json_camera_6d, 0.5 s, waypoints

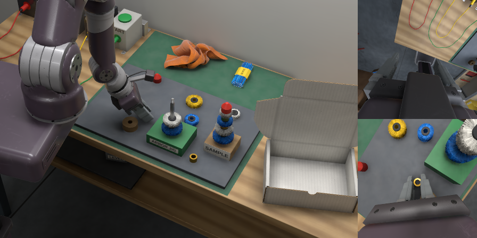R -93 -15 1693, 46 53 71, 25 69 -68, 20. L -561 -378 1636, -3 70 71, 96 22 -18, 94. Base. Camera 1229, 3 -70 -71
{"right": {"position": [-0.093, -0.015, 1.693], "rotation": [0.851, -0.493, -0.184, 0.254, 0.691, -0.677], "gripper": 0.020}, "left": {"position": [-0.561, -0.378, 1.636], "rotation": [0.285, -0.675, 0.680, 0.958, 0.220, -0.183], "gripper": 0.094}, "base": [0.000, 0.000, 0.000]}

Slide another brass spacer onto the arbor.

{"right": {"position": [-0.088, -0.035, 1.669], "rotation": [0.851, -0.493, -0.184, 0.254, 0.691, -0.677], "gripper": 0.014}, "left": {"position": [-0.560, -0.378, 1.636], "rotation": [0.285, -0.676, 0.680, 0.958, 0.220, -0.183], "gripper": 0.094}, "base": [0.000, 0.000, 0.000]}
